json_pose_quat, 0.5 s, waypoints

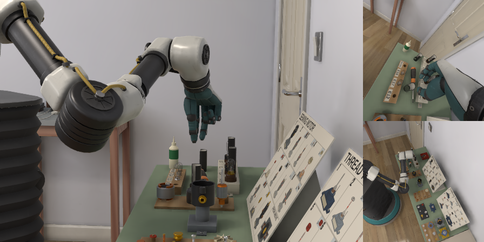R 452 -312 131, 0 0 -100, 87 49 0, 23, tips 15 28 124, 24 65 125, 6 66 125, -10 40 66, -21 39 60. Base. Camera -418 -1202 357, 67 73 -15, 74 -68 1
{"arm": {"position": [0.452, -0.312, 0.131], "rotation": [0.000, -0.504, -0.864, 0.000], "gripper": 0.023, "thumb": [0.015, 0.028, 0.124], "index": [0.024, 0.065, 0.125], "middle": [0.006, 0.066, 0.125], "ring": [-0.010, 0.040, 0.066], "little": [-0.021, 0.039, 0.060]}, "base": [0.000, 0.000, 0.000]}

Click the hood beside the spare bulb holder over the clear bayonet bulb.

{"arm": {"position": [0.453, -0.312, 0.131], "gripper": 0.064, "thumb": [0.015, -0.010, 0.124], "index": [0.017, 0.104, 0.124], "middle": [0.006, 0.044, 0.082], "little": [-0.022, 0.039, 0.059]}}
